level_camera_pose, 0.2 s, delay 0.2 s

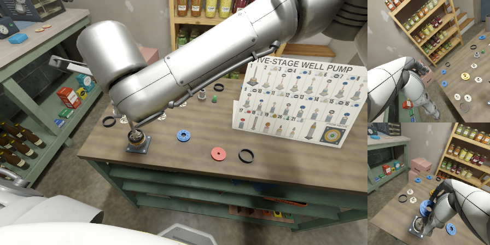R -171 308 325, -31 95 -2, 7 4 100, 30, tips 14 19 123, 17 81 124, 7 48 68, -11 47 60. L -324 98 456, 0 100 0, -28 0 -96, 104, tips 9 10 133, 25 -112 135, 6 -113 135, -11 -113 131. Base. Camera 511, 0 76 65, 100 0 0
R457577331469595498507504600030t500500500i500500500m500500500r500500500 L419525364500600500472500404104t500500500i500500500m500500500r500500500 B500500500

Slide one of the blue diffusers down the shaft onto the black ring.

R457586331469595500508502600015t501511498i502489497
